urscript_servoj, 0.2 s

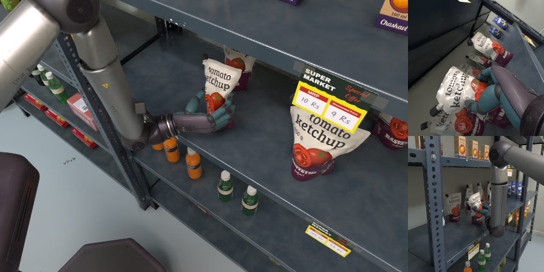R joints 54 70 -6 107 29 -95 98, 289 -524 1043, 67 -72 19, -74 -67 3, 47, tips 14 11 124, 20 73 125, 4 72 125, -13 74 121, -27 81 109. Torso joints 798. Camera -241 -441 1583, 60 -4 -80, -12 -99 -5
servoj([0.9449, 1.2157, -0.1008, 1.8740, 0.5110, -1.6500, 1.7153])
rq_move(131)
set_thumb([0.014, 0.011, 0.124])
set_index([0.020, 0.073, 0.125])
set_middle([0.004, 0.072, 0.125])
set_ring([-0.013, 0.074, 0.121])
set_little([-0.027, 0.081, 0.109])
set_torso([0.798])

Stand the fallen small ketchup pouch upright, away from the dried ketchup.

servoj([0.9884, 1.3279, -0.1201, 1.7809, 0.4573, -1.7594, 1.8361])
rq_move(164)
set_thumb([0.015, 0.018, 0.124])
set_index([0.020, 0.070, 0.125])
set_middle([0.004, 0.071, 0.125])
set_ring([-0.013, 0.073, 0.122])
set_little([-0.027, 0.080, 0.109])
